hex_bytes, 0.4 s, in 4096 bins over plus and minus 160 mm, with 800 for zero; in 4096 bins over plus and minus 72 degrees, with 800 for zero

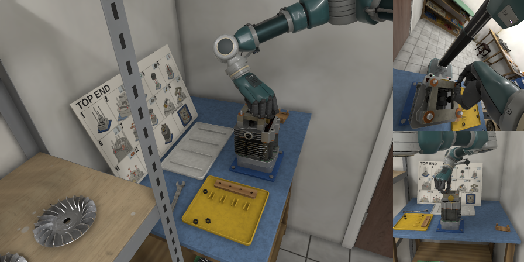R 145 442 680, 5 100 -4, 66 -6 -75, 2, tips 18 34 105, 19 58 108, 7 44 71, -10 40 63, -21 39 57. Base. Camera 1443, -6 57 82, 99 10 0

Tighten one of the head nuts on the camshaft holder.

7FD7E38098057B8D5FFFF7FB8058008037F17F88018027C58018007C87FC8047E0800800800
